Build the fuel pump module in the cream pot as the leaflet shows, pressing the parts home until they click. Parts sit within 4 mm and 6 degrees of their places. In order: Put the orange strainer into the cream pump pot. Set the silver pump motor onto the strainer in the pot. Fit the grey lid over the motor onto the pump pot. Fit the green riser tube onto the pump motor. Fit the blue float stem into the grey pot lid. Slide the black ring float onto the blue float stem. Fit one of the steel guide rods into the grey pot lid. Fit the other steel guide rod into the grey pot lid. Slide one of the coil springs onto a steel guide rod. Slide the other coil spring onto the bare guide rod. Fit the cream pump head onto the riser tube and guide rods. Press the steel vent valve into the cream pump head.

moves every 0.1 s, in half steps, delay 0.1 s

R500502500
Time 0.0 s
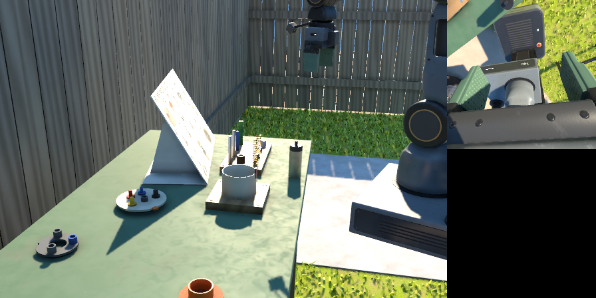C520 R566559584501600499557500582094e624501523

R500496500
R500484500e500482500
R500466500e500464500
R500452500e500454500
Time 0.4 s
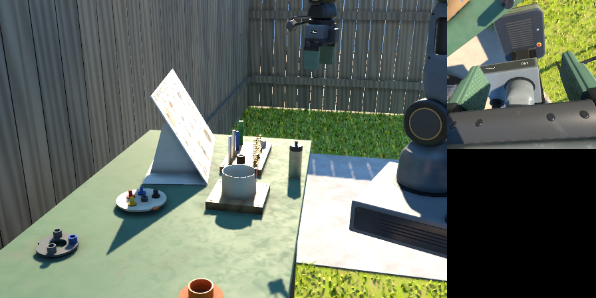C520 R566556584501600499557500582094e624500523

R500450500e500456500
R500454500e500456500
R500460500e500456500
R500470500e500456500
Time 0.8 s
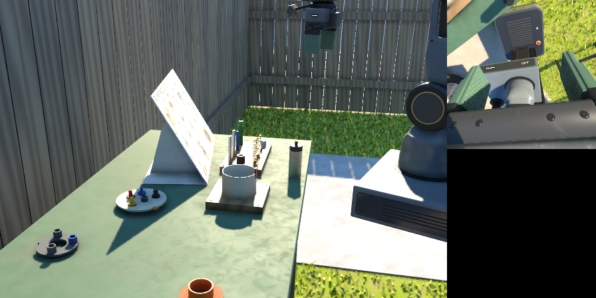C520 R566546584501600499557500582094e624490523

R500484500e500468500
hold
hold
hold
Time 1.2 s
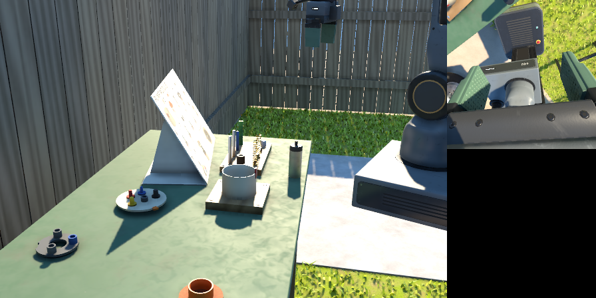C520 R566543584501600499557500582094e624484523

hold
R490510482500500500474
R480522461
R465538433500498500500
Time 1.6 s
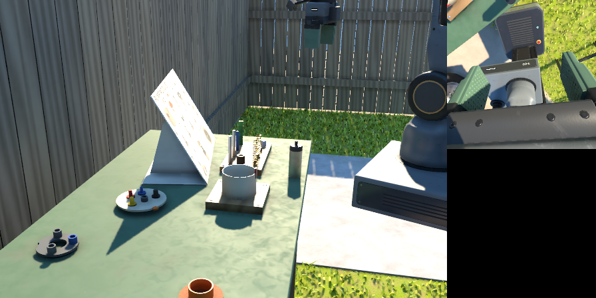C520 R565544582501600499557500582094e624484523

R455550414500496500500
R449556401499494502500
R447558397499494502500
R446560395499494502500
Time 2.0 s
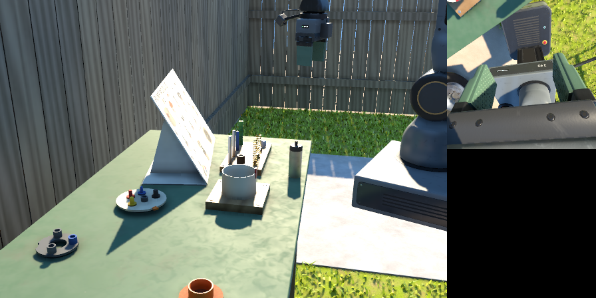C520 R556553564501600500554500584071e626484521

R444562394499492502500
R444562394499490502500
R446560395499490502500
R446560395497490501500
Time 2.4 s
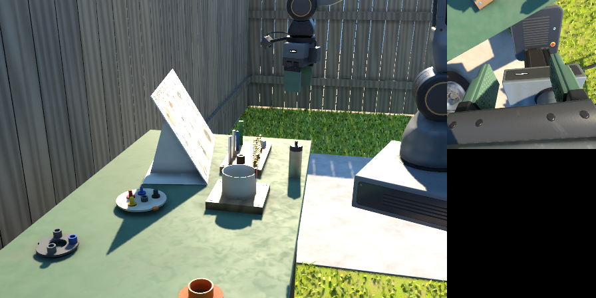C520 R545566543500600500549499587068e622484523

R444560394497490501500
R444560394499490502500
R446560392499490502500
R446560392499488502500
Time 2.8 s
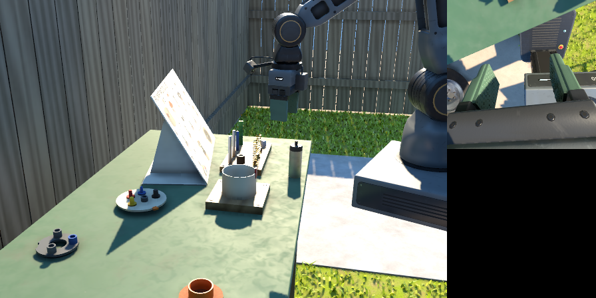C520 R534578521500600501543499590068e609485522

R444560394499488502500
R444560394497490501500
R447560393497490501500
R446560395499490502500
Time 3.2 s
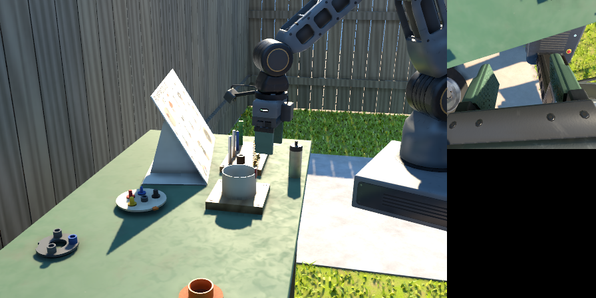C520 R523589499500600500536500593068e593491516

R444562394499490502500
R444562394500490500500
R447562393498490499500
R447562393497492501500
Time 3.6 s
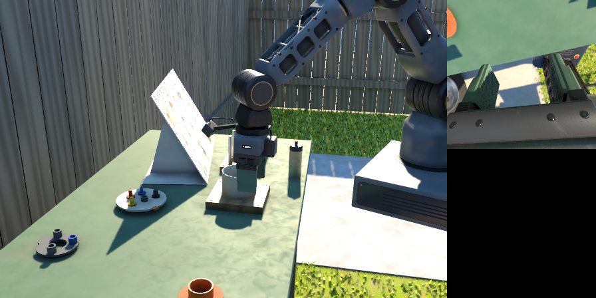C520 R512602477501600501529499596068e578502504

R446562395499492502500
R446562395499494502500
R448562396499494502500
R451560402
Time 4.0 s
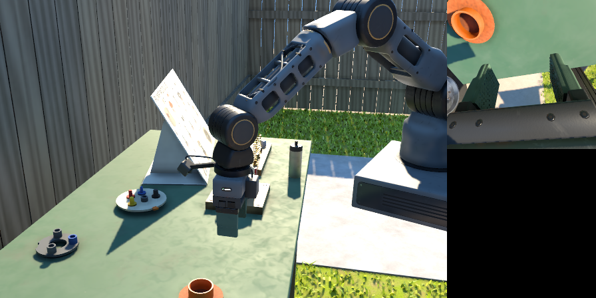C520 R501614455500600500525500597068e567519492

R454556412
R465546433
R476532456
R488516478
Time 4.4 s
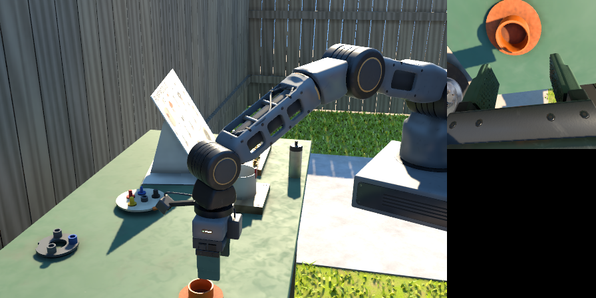C520 R493624439500600501523499597068e560542482

hold
R498502499
hold
hold
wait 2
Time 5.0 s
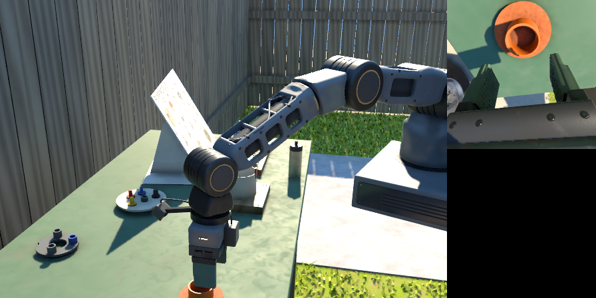C520 R492625437500600500523500597068e560547480

R499502502
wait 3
R486522508
R474544514
R476558515
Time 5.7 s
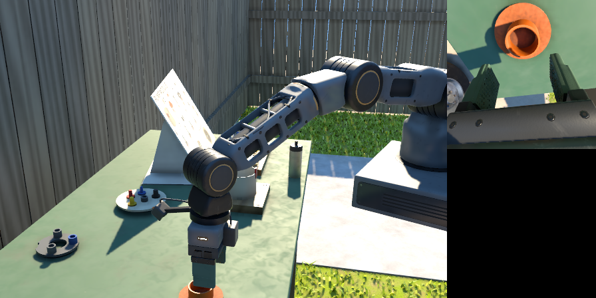C520 R491626438500600500523500597068e559549481

R486550508
R496532502
hold
hold
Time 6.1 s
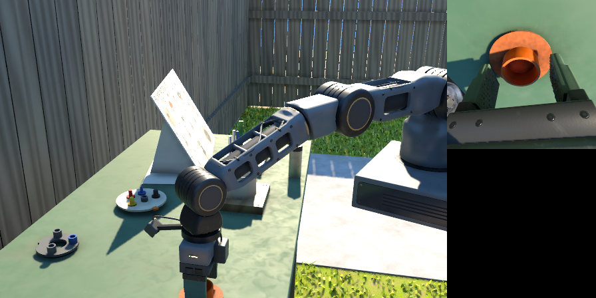C520 R488636440500600500523500597068e557561481

R500500500500500500475
hold
hold
hold
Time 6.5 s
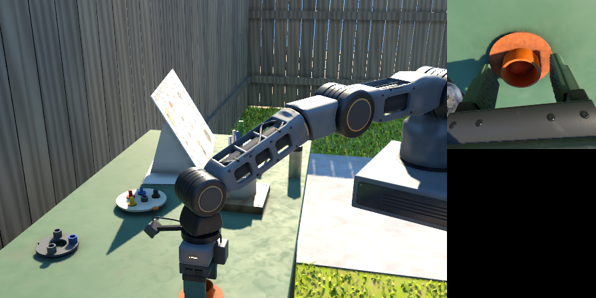C520 R488636440500600500523500597068e557561481

hold
hold
hold
hold
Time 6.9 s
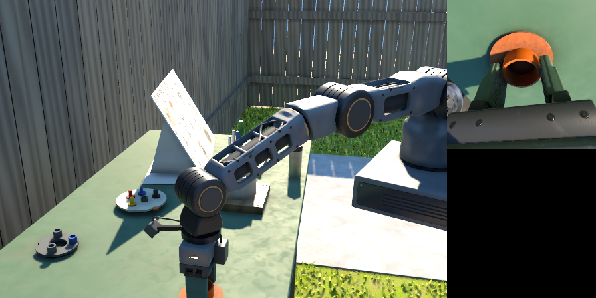C520 R488636440500600500523500597046e557561481

hold
R500502500500500500496
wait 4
R501484503
R503466514
R509454541
R516454572
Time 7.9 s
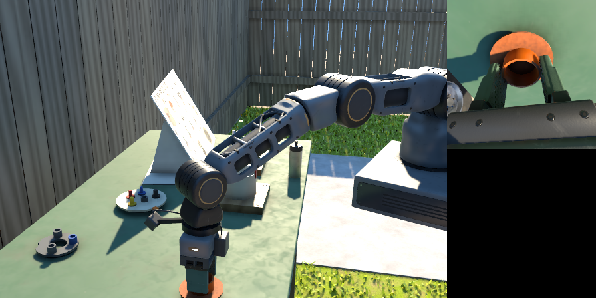C520 R488631442500600500523500597046e557556482

R522456599
R527462614
R529468623
R525470625
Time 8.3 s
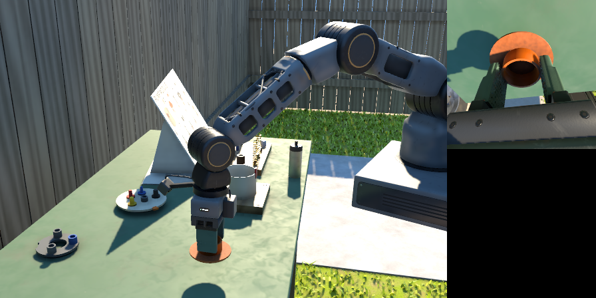C520 R493622462499600499523501597046e559532491

R522474625
R522476625
R524478627
R524480627
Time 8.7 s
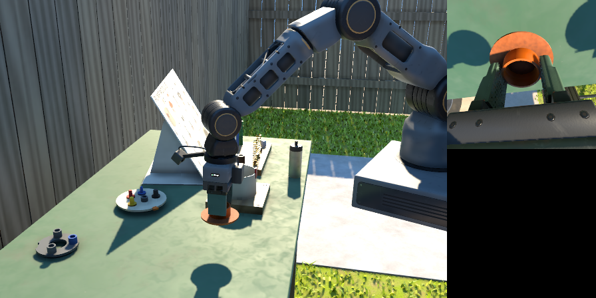C520 R498616488500600499523501597046e563517504

R524482627
R525484625
R526484619
R524488608
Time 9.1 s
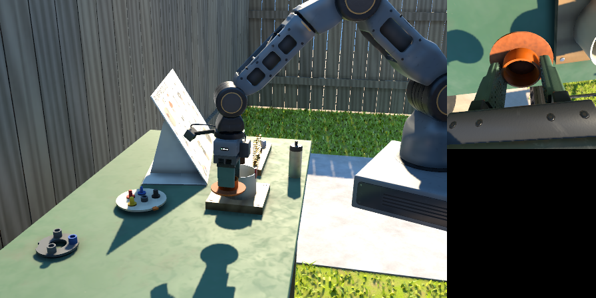C520 R503612514500600499523501597046e567509517

R517492582
R511496554
R504498527
hold
